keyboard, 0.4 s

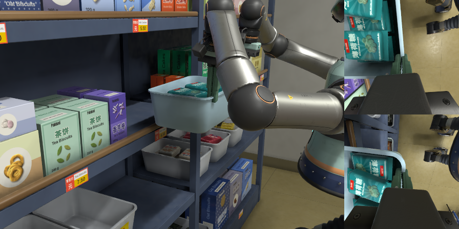R 206 218 1080, -12 99 7, 86 14 -49, 2. L 107 214 909, -2 97 25, 86 14 -50, 2. Camera 698, 0 28 96, 100 0 0

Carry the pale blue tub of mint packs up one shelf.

R> a72 w41 i1 j2 x2 L> a73 w40 i2 j3 x2
